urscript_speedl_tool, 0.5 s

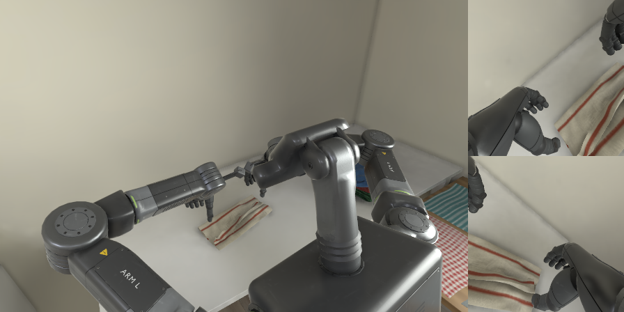R 48 585 752, -1 100 1, -53 -2 85, 63, tips 15 8 124, 21 87 126, 4 85 125, -12 87 122, -28 87 109. L -123 583 643, -1 100 1, 48 2 -87, 62, tips 15 -8 124, 21 -83 125, 4 -87 126, -13 -86 122, -27 -85 110. Base. Camera 675, -2 51 86, 100 5 0

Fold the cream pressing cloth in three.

speedl(in_tool([0.045, 0.015, 0.013, 0.01, 0.00, -0.22]), a=5) # right
rq_move(177) # right
set_thumb([0.000, 0.029, 0.000]) # right
set_index([0.000, -0.028, 0.000]) # right
set_middle([0.000, -0.025, 0.000]) # right
set_ring([0.000, -0.027, 0.000]) # right
set_little([0.000, -0.028, 0.001]) # right
speedl(in_tool([0.018, 0.003, 0.014, -0.01, 0.02, 0.01]), a=5) # left
rq_move(166) # left
set_thumb([0.000, -0.019, 0.000]) # left
set_index([0.000, 0.020, 0.000]) # left
set_middle([-0.002, 0.027, 0.000]) # left
set_ring([0.000, 0.025, 0.000]) # left
set_little([0.000, 0.023, -0.001]) # left
set_base([0.000, 0.000, 0.000])
